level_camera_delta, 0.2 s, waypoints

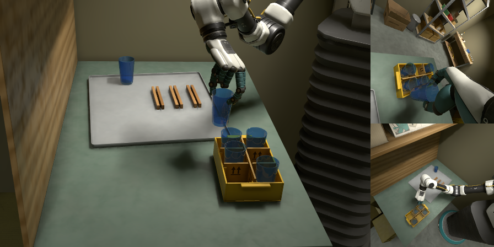R 121 563 1138, -18 97 -18, 72 0 -70, 46, tips 15 15 124, 24 76 125, 6 76 125, -10 43 56, -22 42 51. Base. Camera 756, 2 50 87, 100 -4 0

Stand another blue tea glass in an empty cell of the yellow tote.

R546498467500496500485t501511498i499495500m500494499r500499500l500500500 B500500500
